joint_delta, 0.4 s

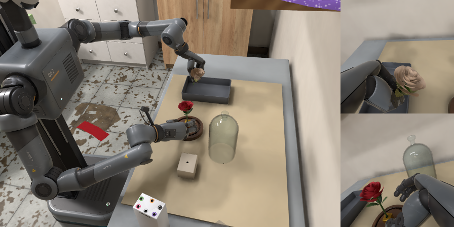R joints 11 26 -14 103 -127 41 -138, 579 -22 99, 16 83 -53, 99 -15 6, 51, tips 17 13 123, 27 81 124, 6 80 125, -13 41 64. L joints 32 61 -19 100 -123 74 -117, 604 222 130, 3 -42 -91, -89 -43 17, 0, tips 16 -37 123, 24 -48 124, 6 -52 124, -14 -43 56. Torso joints 542. Base. Camera 711 -753 869, -17 70 -69, 98 17 -8

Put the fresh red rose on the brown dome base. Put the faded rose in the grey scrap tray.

R469557552531589522460509t500495500i500503500m500505500r500500502 L622471400404421636501501t502480492i500504498m500508496r500500500 T501 B500500500
